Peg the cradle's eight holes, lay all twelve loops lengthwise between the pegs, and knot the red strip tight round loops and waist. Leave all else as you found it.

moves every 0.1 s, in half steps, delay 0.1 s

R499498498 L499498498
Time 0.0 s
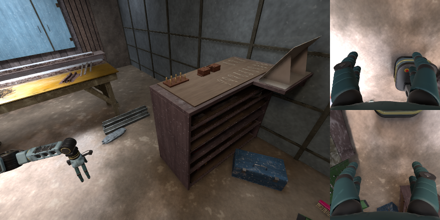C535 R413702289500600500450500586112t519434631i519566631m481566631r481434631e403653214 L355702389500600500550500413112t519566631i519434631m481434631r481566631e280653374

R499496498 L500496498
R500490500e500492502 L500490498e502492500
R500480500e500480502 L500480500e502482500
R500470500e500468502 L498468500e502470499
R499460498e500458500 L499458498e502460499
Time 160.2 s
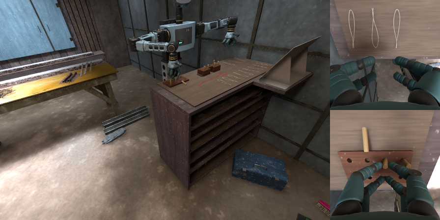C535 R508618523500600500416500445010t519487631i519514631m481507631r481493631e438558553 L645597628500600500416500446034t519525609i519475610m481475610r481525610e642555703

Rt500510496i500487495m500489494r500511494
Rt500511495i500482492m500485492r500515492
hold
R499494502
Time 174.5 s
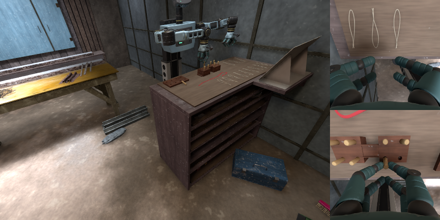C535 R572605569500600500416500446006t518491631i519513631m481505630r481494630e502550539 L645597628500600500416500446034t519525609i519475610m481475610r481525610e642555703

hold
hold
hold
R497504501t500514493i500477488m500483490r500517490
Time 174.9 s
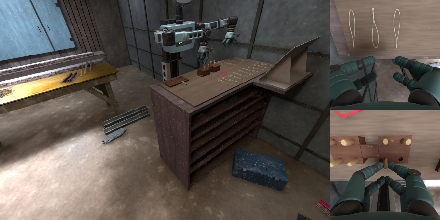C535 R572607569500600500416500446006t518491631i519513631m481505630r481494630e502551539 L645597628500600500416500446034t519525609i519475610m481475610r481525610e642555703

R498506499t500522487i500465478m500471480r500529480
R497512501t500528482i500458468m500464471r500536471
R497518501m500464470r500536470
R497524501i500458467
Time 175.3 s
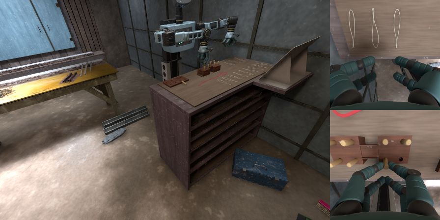C535 R572608569500600499416500446004t518492630i519512631m481505630r481495630e502551539 L645597628500600500416500446034t519525609i519475610m481475610r481525610e642555703

R497528501
hold
R497516501
hold
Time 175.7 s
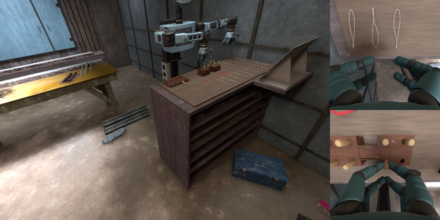C535 R572611569500600499416500446004t518492630i519512631m481505630r481495630e502553539 L645597628500600500416500446034t519525609i519475610m481475610r481525610e642555703

hold
R497504501t500514493i500476487m500480488r500520488
R497498501t500499500i500499500m500499500r500499500
R497492501t500498500i500502500m500502500r500498500
R497484501t500496500i500504500m500504500r500496500
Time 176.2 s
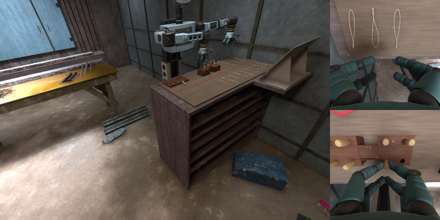C535 R572611569500600499416500446006t518491630i519513631m481505630r481494630e502553539 L645597628500600500416500446034t519525609i519475610m481475610r481525610e642555703

R497470501t500492500i500508499m500510500r500491500
R496458500t500491500i500508499m500510500r500490500
R494452498t500494501i500503500m500509501r500492501
R487456491i500499500
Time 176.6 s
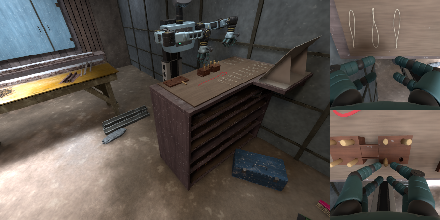C535 R572606569500600500416500446021t518483631i519520631m481513630r481486630e502551539 L645597628500600500416500446034t519525609i519475610m481475610r481525610e642555703

R463468465492498495500r500497500
R440478435481496488500r500498500
R420486413473496483500m500501500
R412490408472496480500
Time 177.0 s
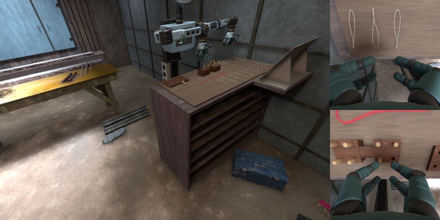C535 R568600563503600495417500445023t518481631i519519631m481518631r481482631e494548538 L645597628500600500416500446034t519525609i519475610m481475610r481525610e642555703

R412494408470498481500e366500504
R415500410471498482500e369504515
R425510421471498482500
R433522431471498482500
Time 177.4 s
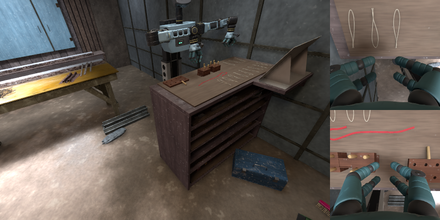C535 R553599547516596478417501444022t518481631i519519631m481519631r481481631e471548538 L645597628500600500416500446034t519525609i519475610m481475610r481525610e642555703

R439532437471500482500
R441538440471500482500
R442540442471502482500
R441540443471500482500
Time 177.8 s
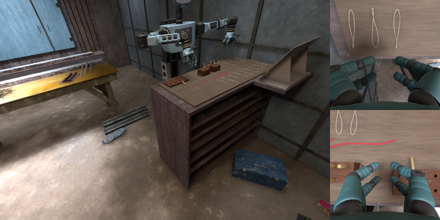C535 R542604534527589463418501443022t518481631i519519631m481519631r481481631e452553544 L645597628500600500416500446034t519525609i519475610m481475610r481525610e642555703

R441540443471500482500
R441540443470500481500
R442542442470502481500
R445540445471500482500
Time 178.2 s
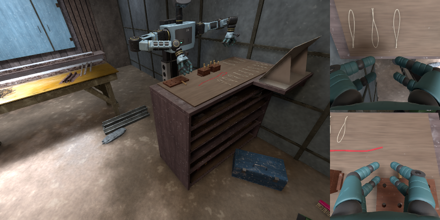C535 R533611523536578448418500443022t518481631i519519631m481519631r481481631e437558554 L645597628500600500416500446034t519525609i519475610m481475610r481525610e642555703

R462528463481500488500
hold
R495502497
hold
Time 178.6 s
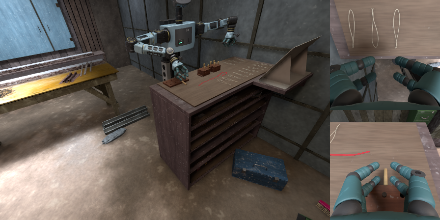C535 R526616516542567439418500443022t518481631i519519631m481519631r481481631e430559562 L644597628500600500416500446034t519525609i519475610m481475610r481525610e642555703

hold
R496510502
R495520504
R496528507
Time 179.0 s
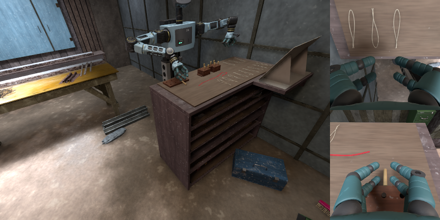C535 R526616516542567439418500443022t518481631i519519631m481519631r481481631e429560562 L645597628500600500416500446034t519525609i519475610m481475610r481525610e642555703

R497528505
R498518503
R498510503
hold
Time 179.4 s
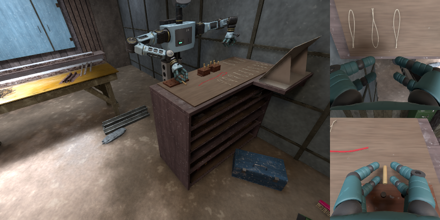C535 R525621516542567439418500443022t518481631i519519631m481519631r481481631e430560561 L645597628500600500416500446034t519525609i519475610m481475610r481525610e642555703

Rt500506499i500495500m500495500r500504500
R499498502
Rt500506500m500495500r500504500
Rt500504500i500495500m500495500r500504500
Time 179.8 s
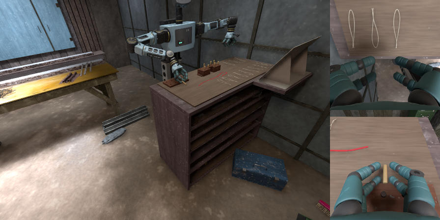C535 R525621517542567439418500443015t518485631i519516631m481516631r481483631e430560561 L645597628500600500416500446034t519525609i519475610m481475610r481525610e642555703

Rt500504500m500495500r500504500
Rt500505500i500495500m500495500r500504500
Rt500504500i500495500m500499500r500499500
Rt500505500i500495500m500500499r500499500
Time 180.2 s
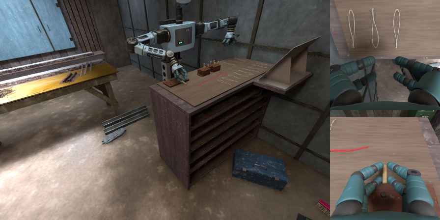C535 R525621517542567439418500443005t518490631i519511631m481512631r481487631e430560561 L645597628500600500416500446034t519525609i519475610m481475610r481525610e642555703

Rt500504500i500495500m500500499
Rt500500499i500499499m500497499r500502499
Rt500503498i500495497m500492497r500507497
Rt500502498i500496497m500494498r500506498
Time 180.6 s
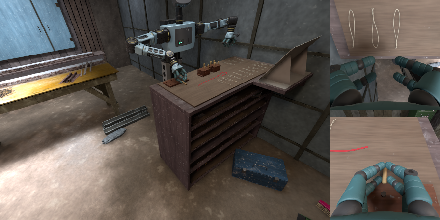C535 R525621516542567439418500443000t518494631i519508631m481512631r481486631e430560561 L645597628500600500416500446034t519525609i519475610m481475610r481525610e642555703

Rt500505498i500491496m500489496r500511496
Rt500502500i500497499m500495499r500505499
hold
R500492500m500495498
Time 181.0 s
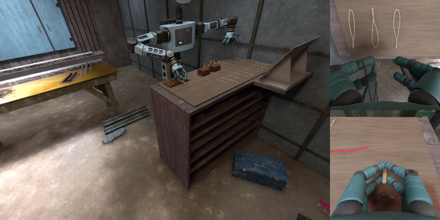C535 R525621517542567439418500443000t518494630i519507630m481510631r481487631e430560561 L645597628500600500416500446034t519525609i519475610m481475610r481525610e642555703

R501486498t500502499
R502482494510500506500
R503484492522500514500
R505486492531500522500
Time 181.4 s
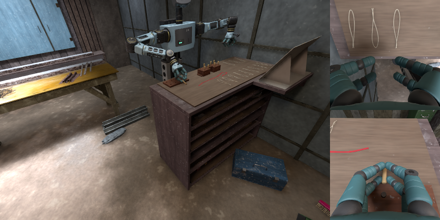C535 R525620516542568440418500443000t518494631i519507630m481510631r481486631e430560561 L645597628500600500416500446034t519525609i519475610m481475610r481525610e642555703

R506488490534500524500
R508488491536500525500
R508490491537500524500e548484455
R508490491537500524500
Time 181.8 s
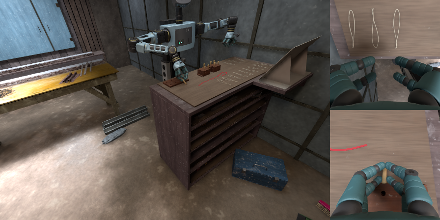C535 R526618514531584455418500443000t518494631i519507630m481510631r481486631e435559555 L645597628500600500416500446034t519525609i519475610m481475610r481525610e642555703

R506490490537500524500
R506492490536500525500
R506492490536500525500
R507494493534500524500
